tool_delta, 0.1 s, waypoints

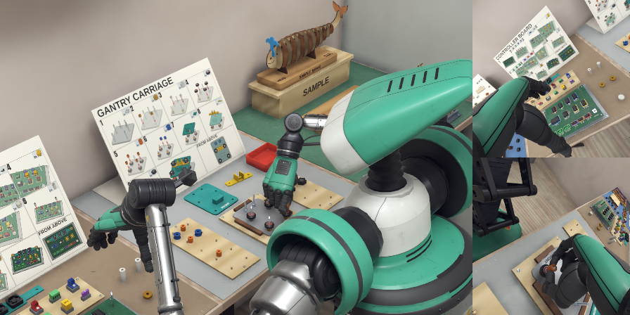R 112 1186 1626, 0 100 0, -34 0 -94, 2, tips 18 34 106, 19 57 108, 7 44 64, -10 42 58, -22 41 52. L -216 949 1169, 0 100 0, 73 0 -68, 96, tips 15 12 123, 21 -106 124, 4 -106 125, -13 -107 122, -28 -104 102. Base. Camera 2065, -1 53 85, 100 1 0

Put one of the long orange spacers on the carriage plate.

R500500508500500500501t500499500i500501500m500500501r500500500l501498502 L500500500 B500500500
